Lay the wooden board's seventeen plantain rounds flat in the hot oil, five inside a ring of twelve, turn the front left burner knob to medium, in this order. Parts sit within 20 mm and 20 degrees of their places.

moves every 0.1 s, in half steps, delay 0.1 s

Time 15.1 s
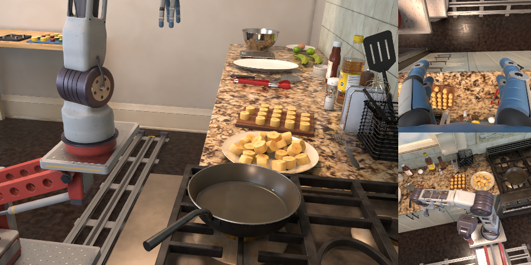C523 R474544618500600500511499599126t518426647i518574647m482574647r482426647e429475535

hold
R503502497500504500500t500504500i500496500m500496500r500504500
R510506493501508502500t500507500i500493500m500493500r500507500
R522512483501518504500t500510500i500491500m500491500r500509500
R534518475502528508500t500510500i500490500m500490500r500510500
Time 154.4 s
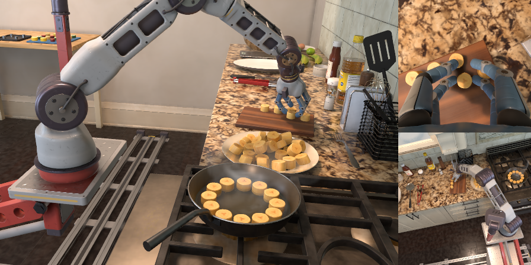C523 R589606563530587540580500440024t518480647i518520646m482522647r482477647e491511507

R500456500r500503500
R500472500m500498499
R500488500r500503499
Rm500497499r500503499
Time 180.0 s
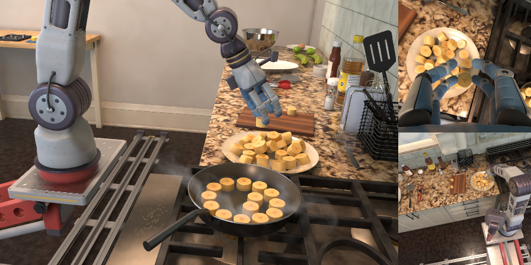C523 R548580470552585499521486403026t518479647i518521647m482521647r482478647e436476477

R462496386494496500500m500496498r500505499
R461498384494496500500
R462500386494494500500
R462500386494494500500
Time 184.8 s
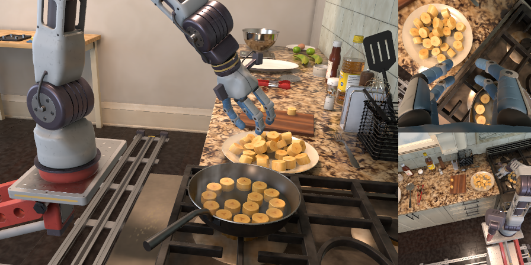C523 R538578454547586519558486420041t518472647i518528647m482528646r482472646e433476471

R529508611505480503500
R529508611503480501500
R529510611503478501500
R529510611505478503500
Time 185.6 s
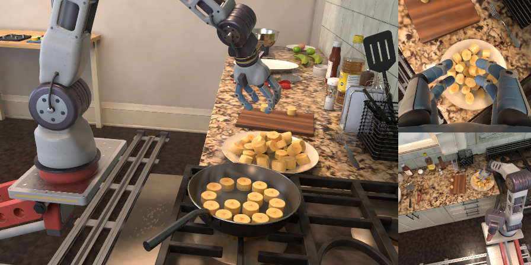C523 R549582500536587534579491439041t518471647i518528647m482528646r482471646e446478478

R529510611505478503500
R527510613505478503500
R529512611503478503500
R529512611503480503500
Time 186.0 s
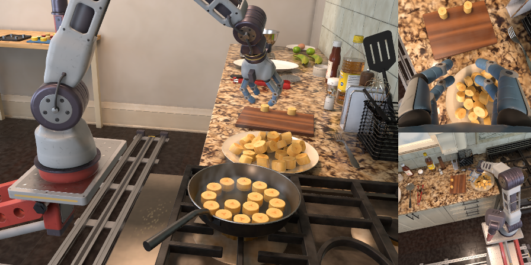C523 R555584526527587542588495453041t518471647i518528647m482528646r482471646e459483487

R529512611503480501500
R527512613503480503500
R529514612503480503500
R529516611503480503500
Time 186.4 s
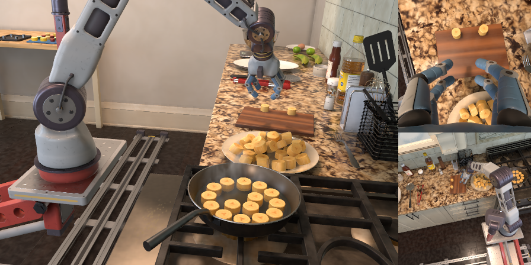C523 R560587548519587546594498466041t518471647i518528647m482528646r482471646e470490496

R528522609503482501500
R527530607503484501500
R524538595501488502500
R520540577501492502500
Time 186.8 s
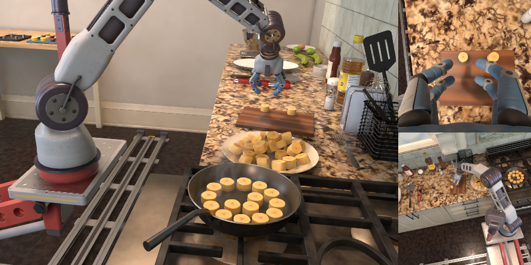C523 R565591568512587548597499476041t518471647i518528647m482528646r482471646e478498504

R514534552
R508524533
R503510516
hold
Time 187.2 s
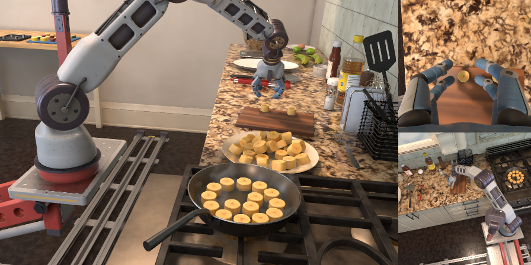C523 R568598580510587549598500480041t518471647i518528647m482528646r482471646e484506512

hold
hold
R499510498
R497522499
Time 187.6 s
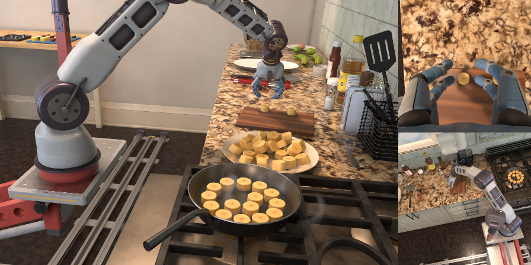C523 R568598581510587549598500480041t518471647i518528647m482528646r482471646e484506512

R496538499
R496544501t500502500i500498500m500499500r500501500
R498540501t500506500i500494500m500495500r500505500
R500526500
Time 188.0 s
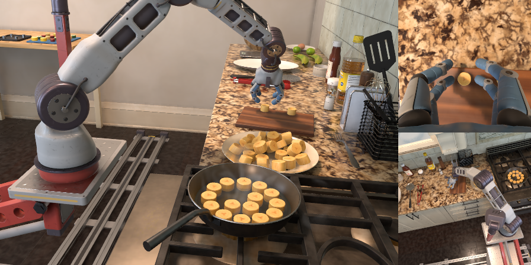C523 R567604581510587549598500480040t518472647i518528647m482528646r482472646e486508513

R500512500t500505500i500495500m500495500r500504500
R500504500t500501500i500498500m500499500r500501500
Rt500505499i500493498m500494499r500506499
R500496500t500501500i500499500m500499500r500501500
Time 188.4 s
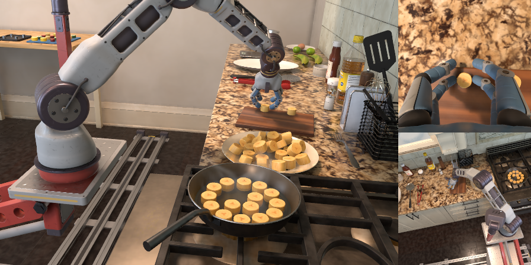C523 R567608581510587549598500480028t518478647i518522647m482523646r482476646e487509513

R500480500t500501500i500499500
R500464500t500499500i500502500m500499500r500502500
R500454500t500499500i500501500
R500458500r500503500
